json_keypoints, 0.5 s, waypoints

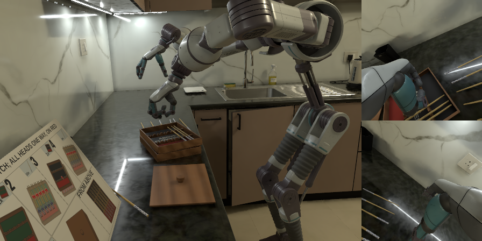R 676 -331 1066, 0 0 -100, 100 0 0, 119, tips 21 -14 152, 30 130 154, 6 130 154. L 673 75 927, -12 -7 -99, -98 -14 13, 2, tips 24 -42 133, 27 -75 135, 9 -54 92. Base. Camera 815 1361 1284, -16 -95 -28, -98 18 -4
{"right": {"points": [675.9, -330.7, 1186.1, 606.2, -331.2, 1066.3, 745.2, -331.1, 1066.0], "thumb": [21.3, -13.6, 151.9], "index": [29.9, 129.7, 153.6], "middle": [5.7, 130.4, 154.5]}, "left": {"points": [686.7, 84.3, 1045.7, 661.7, 73.9, 928.3, 683.4, 76.9, 925.5], "thumb": [24.2, -42.0, 133.1], "index": [26.8, -75.0, 135.4], "middle": [8.9, -54.1, 92.3]}, "base": [0.0, 0.0, 0.000]}

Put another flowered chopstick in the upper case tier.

{"right": {"points": [676.4, -331.4, 1186.5, 606.8, -331.6, 1066.5, 745.8, -331.5, 1066.5], "index": [30.0, 129.5, 153.6], "middle": [5.7, 130.2, 154.5]}, "left": {"points": [734.3, -57.3, 982.2, 723.4, -57.8, 862.1, 745.8, -56.8, 862.2], "thumb": [24.3, -42.6, 133.1], "middle": [8.9, -54.1, 92.4]}, "base": [0.1, -0.1, 0.000]}
